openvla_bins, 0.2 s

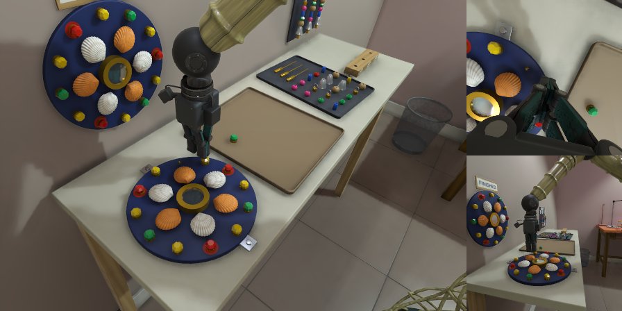R -81 -18 708, -6 73 68, 57 -53 62, 0. Base. Camera 523, 6 -73 -69

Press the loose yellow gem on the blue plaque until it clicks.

128 128 128 128 128 128 0 128 128 128
